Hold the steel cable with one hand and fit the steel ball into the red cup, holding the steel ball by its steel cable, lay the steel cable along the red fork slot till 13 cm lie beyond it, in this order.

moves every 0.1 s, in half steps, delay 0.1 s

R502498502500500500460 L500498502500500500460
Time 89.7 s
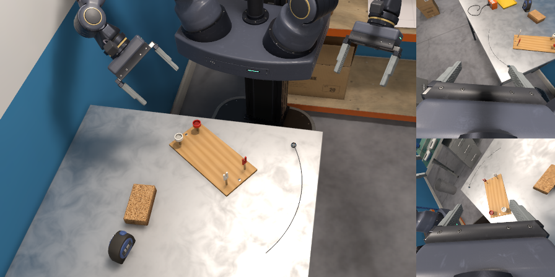C552 R444709456565568465427543447110e415630544 L567709451459562433424518562110e556619536

R518504500496496504460 L491504489498504496460
R547512496489490509460 L477514468495510488460
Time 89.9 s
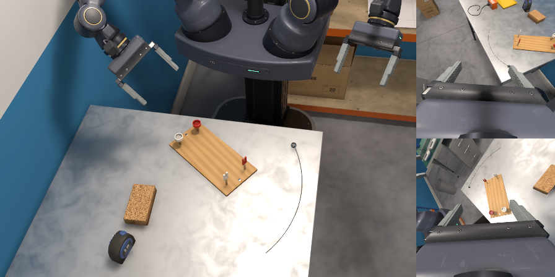C552 R444709456565568465427543447109e415630544 L567709450460562433424518563110e556619536

R565518492480480518460 L468520453492520475460
R569518490471470527460 L466520453489532463460
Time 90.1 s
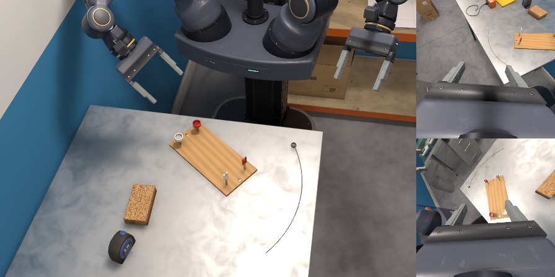C552 R450711455563569465428537441081e416630543 L564711446460563434429524566087e559619534

R567518490465464533460 L466518455488538457460
R563518492465462533460 L468516457488538457461
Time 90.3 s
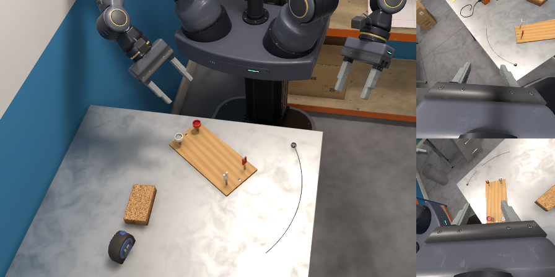C552 R458713454560572464433521429064e417630542 L560713441461567436443537573060e563619532

R563518494465460535471 L466518457488540457500
R565516492465458535500 L468518455488542459500
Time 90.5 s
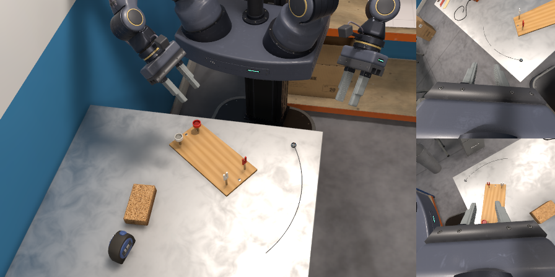C552 R464715453556574463443503418035e418630540 L556715436463570439461548579031e567620528

R563516492469458533500 L470518457490542461500
R561516492471460533500 L470516459492542461500
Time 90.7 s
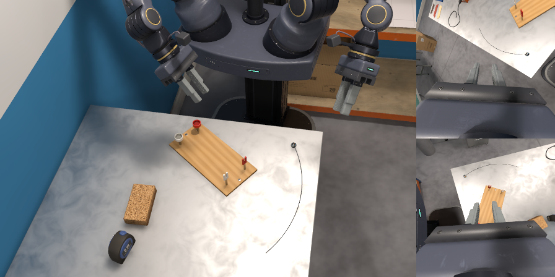C552 R471717452552576462457485411028e420629537 L553717431465573442481555581028e571621523

R563518494469458535500 L468516457492546461500
R563518494471456535500 L468518457490546461500
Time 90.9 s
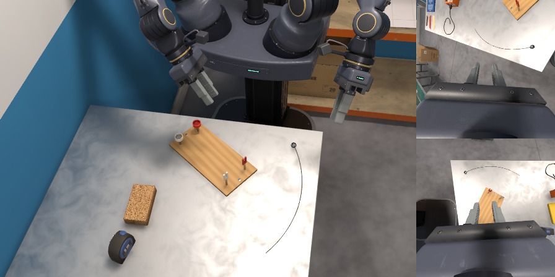C552 R478719451548579461474471408028e423629534 L550719426467577445503559581028e574622518

R563520492472456538500 L468520457492546461500
R561518490472456538500 L466520457491548463500
